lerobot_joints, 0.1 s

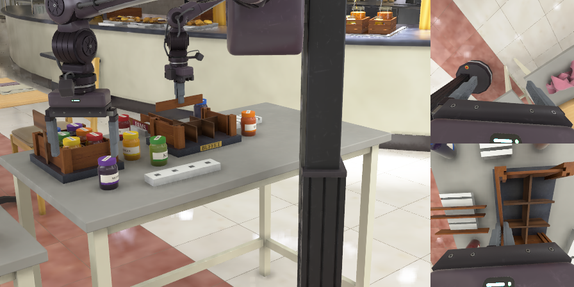R joints 65 91 -92 102 -63 -5 56, 341 -479 143, 1 0 -100, -70 71 0, 5. L joints 119 80 -129 107 -79 2 -156, 400 422 244, 0 0 -100, 100 -2 0, 110. Torso joints 902. Base. Camera 45 1484 586, 8 -95 -29, -100 -8 -2
{"right_j1.pos": 65.3, "right_j2.pos": 90.6, "right_j3.pos": -92.1, "right_j4.pos": 102.5, "right_j5.pos": -63.3, "right_j6.pos": -5.4, "right_j7.pos": 55.9, "right_grip.pos": 4, "left_j1.pos": 118.7, "left_j2.pos": 80.4, "left_j3.pos": -128.7, "left_j4.pos": 106.6, "left_j5.pos": -78.8, "left_j6.pos": 1.5, "left_j7.pos": -156.3, "left_grip.pos": 100, "t1.pos": 902.4, "forward.pos": 0.0, "left.pos": 0.0, "turn_left.pos": 0.0}

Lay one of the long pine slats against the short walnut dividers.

{"right_j1.pos": 64.5, "right_j2.pos": 90.5, "right_j3.pos": -92.5, "right_j4.pos": 102.6, "right_j5.pos": -62.3, "right_j6.pos": -5.8, "right_j7.pos": 58.6, "right_grip.pos": 0, "left_j1.pos": 118.7, "left_j2.pos": 80.3, "left_j3.pos": -128.7, "left_j4.pos": 106.5, "left_j5.pos": -78.7, "left_j6.pos": 1.6, "left_j7.pos": -156.3, "left_grip.pos": 100, "t1.pos": 902.4, "forward.pos": 0.0, "left.pos": 0.0, "turn_left.pos": 0.0}
